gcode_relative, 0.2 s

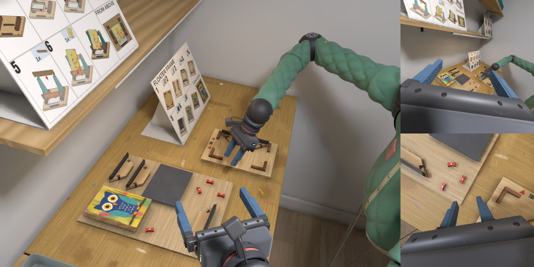R 615 -128 105, 30 25 -92, 66 -75 0, 42. L 569 485 507, 56 -83 -7, -82 -56 6, 110. Base. Camera 504 957 1008, 17 -78 -60, -95 -28 10

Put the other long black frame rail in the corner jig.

T1 G91 G1 X0.4 Y45.4 Z0.1 A0.1 B0.2 C8.1 S42.1
T2 G91 G1 X-0.2 Y0.3 Z0.0
